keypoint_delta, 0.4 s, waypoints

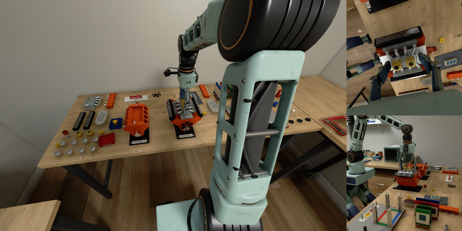R 55 437 517, 0 100 -1, -15 1 99, 92. Base. Camera 1392, 0 71 70, 100 0 0

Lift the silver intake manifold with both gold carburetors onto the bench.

R500500500496500519504499480 B500500500
